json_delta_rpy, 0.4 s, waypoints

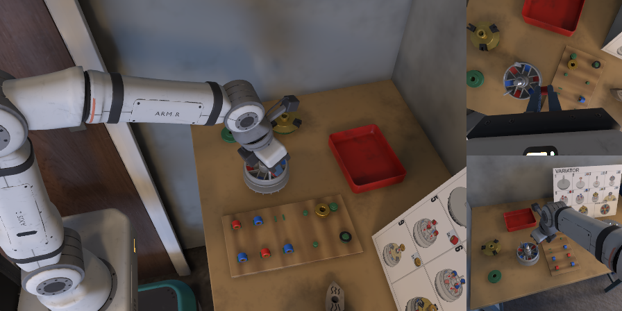R 543 98 128, 28 9 -96, 44 -90 4, 13. Camera 435 -421 829, 3 63 -78, 98 -16 -9

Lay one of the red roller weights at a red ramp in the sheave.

{"arm": {"position": {"x": 6.4, "y": 74.3, "z": 14.4}, "rotation": {"roll": 0.2, "pitch": 4.4, "yaw": 29.4}, "grip": 0.00}}
